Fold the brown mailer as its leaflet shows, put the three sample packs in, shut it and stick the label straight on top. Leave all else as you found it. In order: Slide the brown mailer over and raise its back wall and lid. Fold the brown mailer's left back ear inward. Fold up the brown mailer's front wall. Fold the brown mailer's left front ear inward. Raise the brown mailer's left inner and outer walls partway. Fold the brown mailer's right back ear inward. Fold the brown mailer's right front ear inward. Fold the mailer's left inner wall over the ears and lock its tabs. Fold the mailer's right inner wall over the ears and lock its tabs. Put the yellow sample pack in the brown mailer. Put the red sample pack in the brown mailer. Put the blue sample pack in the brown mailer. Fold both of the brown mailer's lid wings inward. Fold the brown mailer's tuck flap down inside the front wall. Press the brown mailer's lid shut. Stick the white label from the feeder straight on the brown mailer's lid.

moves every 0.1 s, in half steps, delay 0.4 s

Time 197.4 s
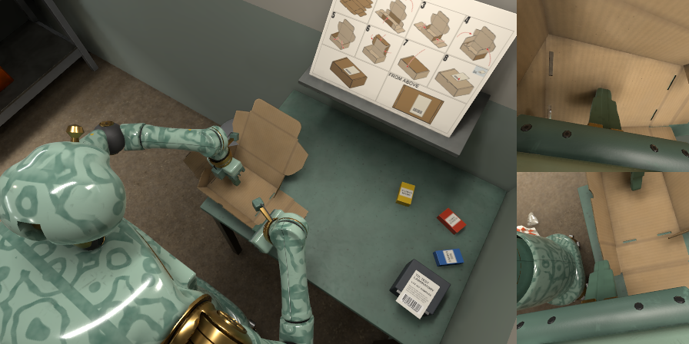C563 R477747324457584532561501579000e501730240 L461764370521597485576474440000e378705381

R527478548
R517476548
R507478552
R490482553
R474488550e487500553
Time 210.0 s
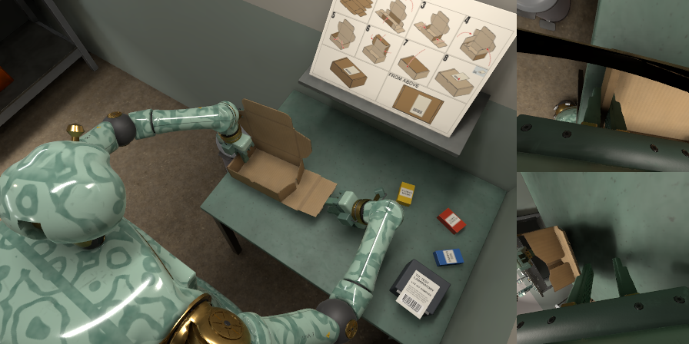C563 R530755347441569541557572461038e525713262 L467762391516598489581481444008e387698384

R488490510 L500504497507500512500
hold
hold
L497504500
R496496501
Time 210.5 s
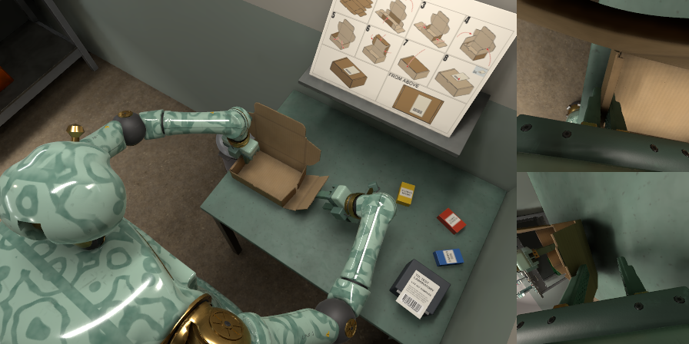C563 R525751350441570541557572460045e524713262 L468762390502600499582498443008e395696383

R476488518501498502500
R454480536 L497506500
R445482543500498500500 L497506497500500503500
R443486540
R446488535
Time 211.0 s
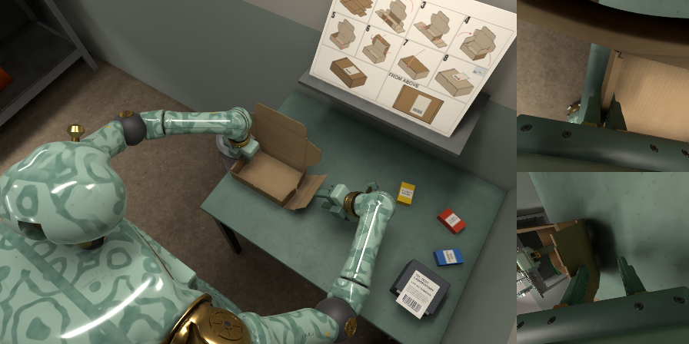C563 R524751351441570541557572461045e524713263 L468762390502600500582498443008e396696382

R450490531 L496506498498500501500
R461506528496500495500
R468524521491500486500
R479526512481500471500e489498530 L500506497
R488520505471498459500
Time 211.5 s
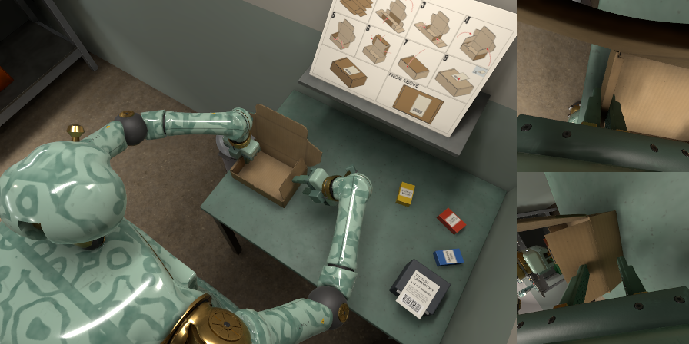C563 R510747361441570540558572461044e521714269 L468762390501600500582499443008e396696382

R494516502469498453500
R498518501467500452497
R500522500466500450500
R503524497467500452494
R505526496477500467500
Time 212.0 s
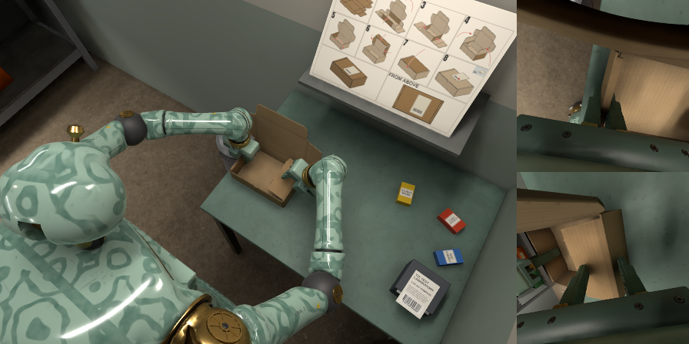C563 R504751365460587527573549452045e519713277 L468762390500600501582500443008e396696382

R505530496487500482494
R506532495
R505532496499500498492
R505524496500500500494
hold
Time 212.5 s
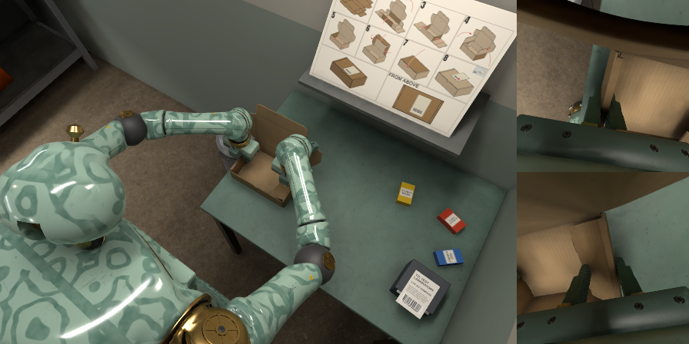C563 R504756365497600503583504444036e515706291 L468762390500600501582500443008e396696382

R502506496
R506504495500500503490
R509504492498500501490
R509502492500500500472
R506500495
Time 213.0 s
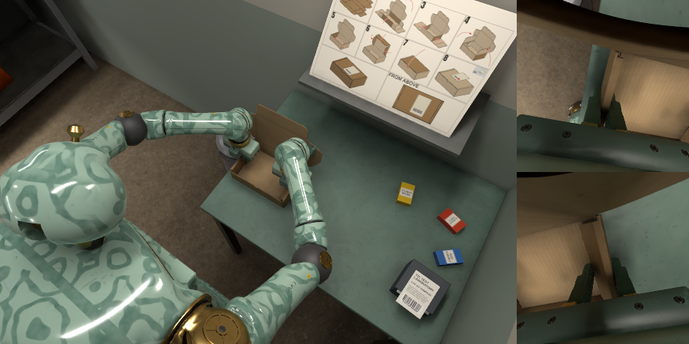C563 R505760365500600502583501444029e514707292 L468762390501600501582500443008e396696382

hold
hold
hold
hold
R496504501
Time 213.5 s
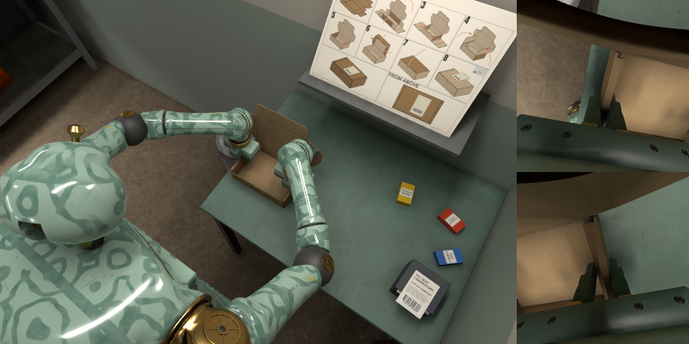C563 R506761364498600502583503444019e515708290 L468762390501600500582499443008e396696382

hold
hold
R496510501
R496518501
R497526500
R497532500
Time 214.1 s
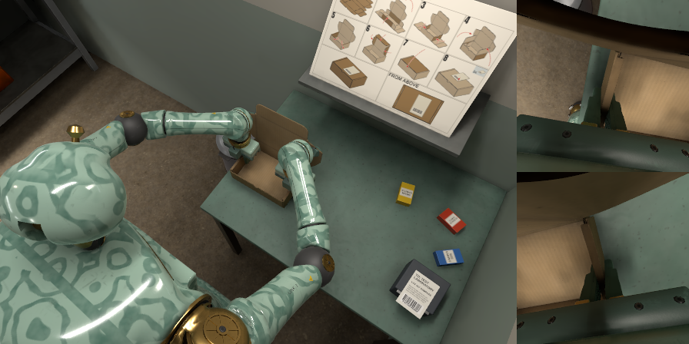C563 R507761363500600501583501444008e515708290 L468762390501600501582500443008e396696382

R497532500
hold
hold
hold
R497514500 L502504499498502501508
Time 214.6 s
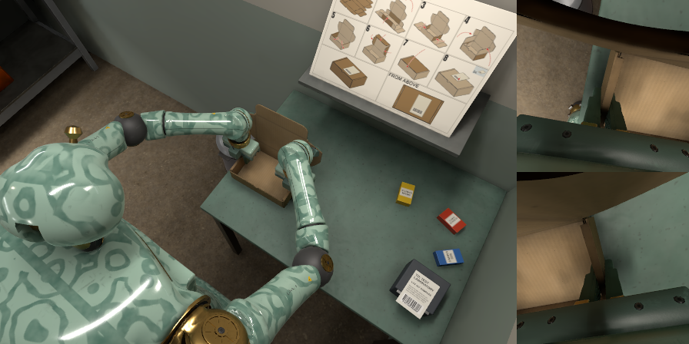C563 R507761363500600502583501445008e515708290 L468762390501600501583500444008e397696382

R498504501498500504510 L502502499498502501520
R498500501498500504508 L500500500
R500498500498500501511 L500486500500500500500
R499494498 L502440499
R499492498 L500402500500502500500
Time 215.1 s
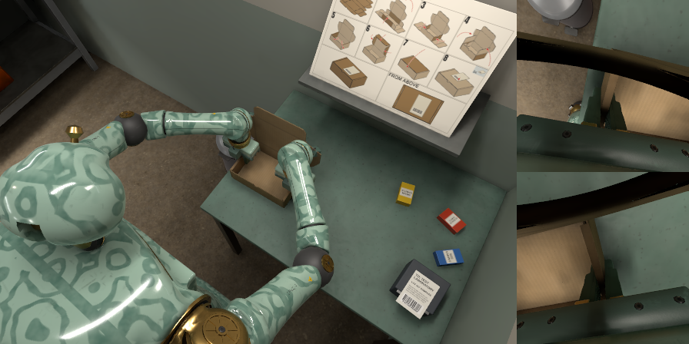C563 R507761364500600502583501444008e515708290 L468763390500600500582500443022e397696382

R499468498 L488404505500514497500
R499444498 L473428512501526492503
R500436500 L461456519501542489500
R500440500 L454478526501554486505
R508446494 L452486527501558483500
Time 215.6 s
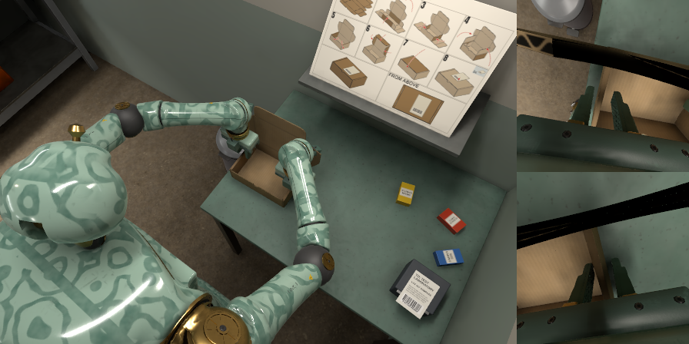C563 R507760364499600501583502445028e515707291 L468748391501600501581500442028e396691386

R514454486 L449486527503558482500
R525468474 L449486527504558483500
R536480465 L448484528504562483503
R542488460e528500461 L448484528503564482500e433508491
R541490458e525502458 L448484528503562482500e439508489
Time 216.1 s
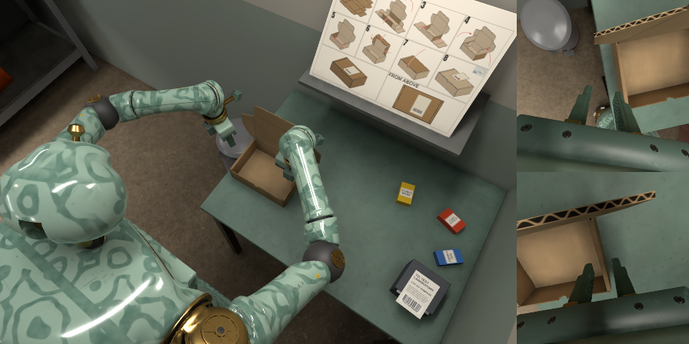C563 R508744363499600502583502445028e520701291 L456739397515599499547492412033e378688390

R542490457 L446484529503562482500
R545490457 L446484529503564482504
R543490458 L448484528503564482500
R540490461 L451486526504560483500
R523494475 L469492516504536489500
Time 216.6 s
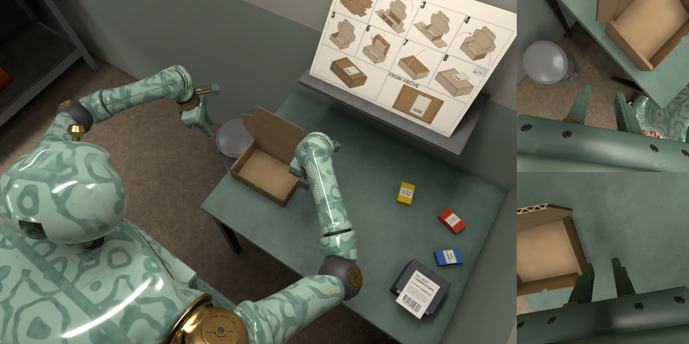C563 R519739353499600502583502445028e528699282 L442734405529595490488493401036e359690389

hold
hold
hold
R500498500 B501500500
B503500500
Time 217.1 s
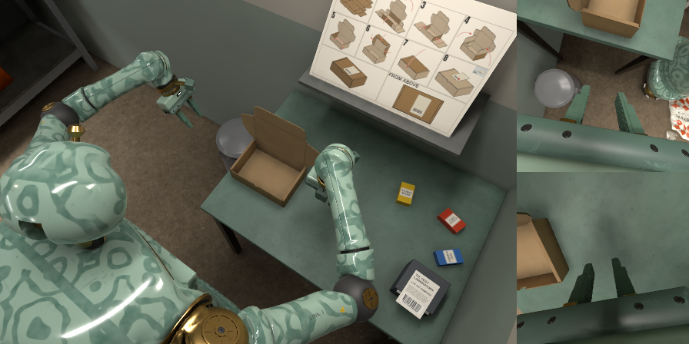C563 R528737344499600501583502445028e534697272 L431731411535591477444500417040e350689387

B506500500
B510500500
B513500500
B515500500
B517501500
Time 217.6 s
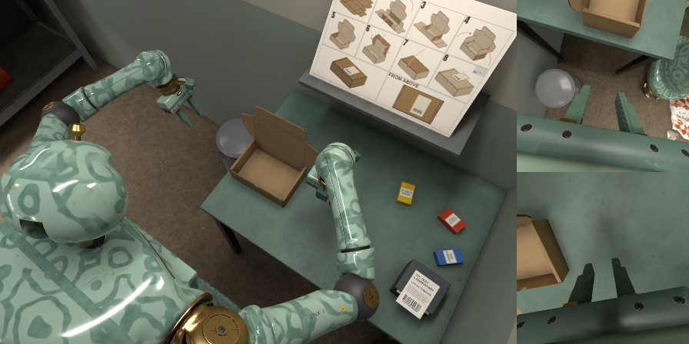C563 R529737345499600501583501445028e534697273 L431731412534591478445500417040e350689388

B519501500
B519500500
B519500500
B518500500
B517500500
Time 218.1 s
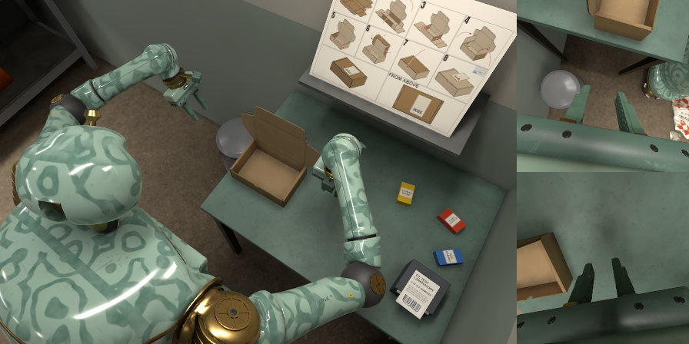C563 R533737351499600501583501445028e538697279 L436731418534591478445500417040e354689394

B516500500
B514500500
L499498498 B510500500
B507501500
hold
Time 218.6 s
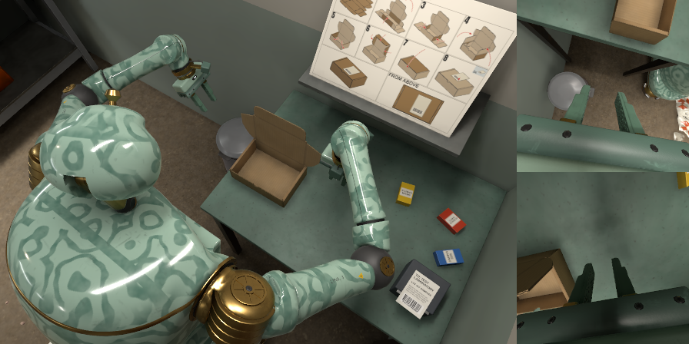C563 R539737360499600501583501445028e544697287 L442731427534591477445500417040e360689402

hold
hold
hold
hold
R545504488509494495511
